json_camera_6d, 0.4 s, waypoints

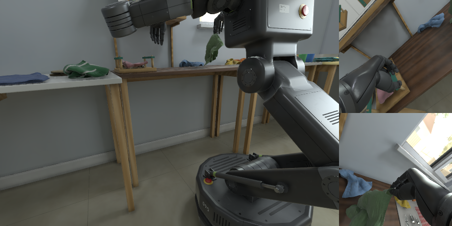R 348 -606 1203, 0 74 67, -9 -67 74, 0, tips 18 41 125, 22 53 126, 4 46 125, -13 47 122, -27 49 110. L -49 -403 907, -3 86 50, 26 49 -83, 25, tips 15 -27 125, 21 -67 125, 4 -67 125, -13 -67 122, -27 -69 109. Base. Camera 848, -3 -95 -32
{"right": {"position": [0.348, -0.606, 1.203], "rotation": [-0.996, 0.058, -0.064, -0.087, -0.670, 0.737], "gripper": 0.000, "thumb": [0.018, 0.041, 0.125], "index": [0.022, 0.053, 0.126], "middle": [0.004, 0.046, 0.125], "ring": [-0.013, 0.047, 0.122], "little": [-0.027, 0.049, 0.110]}, "left": {"position": [-0.049, -0.403, 0.907], "rotation": [0.966, -0.108, 0.234, 0.257, 0.493, -0.831], "gripper": 0.025, "thumb": [0.015, -0.027, 0.125], "index": [0.021, -0.067, 0.125], "middle": [0.004, -0.067, 0.125], "ring": [-0.013, -0.067, 0.122], "little": [-0.027, -0.069, 0.109]}, "base": [0.000, 0.000, 0.000]}

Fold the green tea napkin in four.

{"right": {"position": [0.305, -0.562, 1.186], "rotation": [-0.996, 0.060, -0.064, -0.088, -0.650, 0.755], "gripper": 0.000, "thumb": [0.017, 0.064, 0.115], "index": [0.019, 0.035, 0.119], "middle": [0.005, 0.042, 0.122], "ring": [-0.013, 0.047, 0.122], "little": [-0.027, 0.049, 0.110]}, "left": {"position": [-0.049, -0.403, 0.907], "rotation": [0.966, -0.108, 0.234, 0.257, 0.493, -0.831], "gripper": 0.025, "thumb": [0.015, -0.027, 0.125], "index": [0.021, -0.067, 0.125], "middle": [0.004, -0.067, 0.125], "ring": [-0.013, -0.067, 0.122], "little": [-0.028, -0.069, 0.109]}, "base": [0.000, 0.000, 0.000]}
